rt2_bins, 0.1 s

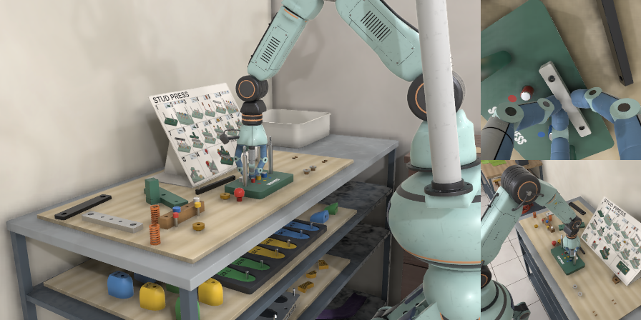R 452 51 46, 3 1 -100, 52 -85 1, 6, tips 0 -7 145, 17 10 146, -6 2 145. Base. Camera -271 1203 441, 53 -81 -25, -84 -55 -3

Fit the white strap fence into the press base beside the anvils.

0 128 128 128 128 128 128 231 128 120 131 138 134 132 119 133 134 128 128 128
